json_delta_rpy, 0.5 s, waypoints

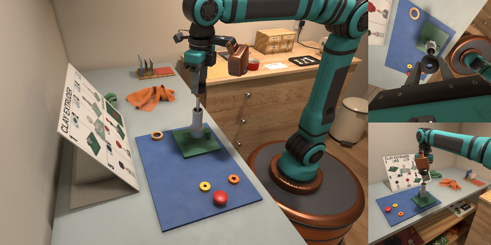R 643 10 247, 0 1 -100, -75 -66 0, 43. Camera 909 615 578, -28 -77 -58, -94 34 1

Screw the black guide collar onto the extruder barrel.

{"arm": {"position": {"x": -3.1, "y": -5.9, "z": -9.8}, "rotation": {"roll": -0.4, "pitch": 0.2, "yaw": 0.1}, "grip": 0.30}}
